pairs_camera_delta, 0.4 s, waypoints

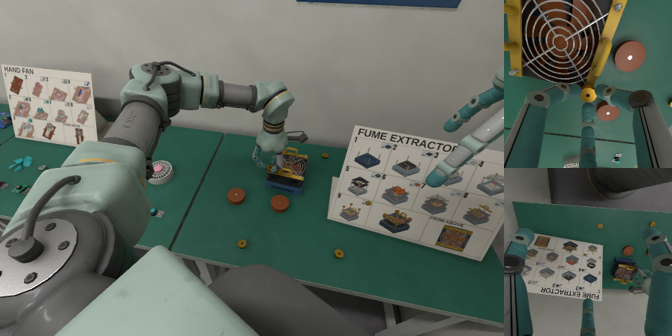R 305 -10 303, 0 69 72, -79 -45 43, 142, tips 0 -82 147, 71 41 147, -71 41 147. L 60 -9 750, 0 69 72, 49 63 -61, 22, tips 0 19 146, 16 -10 146, -16 -10 146. Base. Head 38 46. Camera 645, 0 -69 -72

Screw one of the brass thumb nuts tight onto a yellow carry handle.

R: position x=+0 y=+0 z=+0 rotation rx=+0.1 ry=+0.0 rz=+0.0 | L: position x=+0 y=+0 z=+1 rotation rx=+0.2 ry=-43.7 rz=-45.9 grip=+2 thumb thumb_x=+0 thumb_y=+1 thumb_z=+0 index index_x=+1 index_y=-1 index_z=+0 middle middle_x=-1 middle_y=+0 middle_z=+0 | base forward=+0 left=+0 turn_left=+0.0 | head pan=-0.2 tilt=+0.0
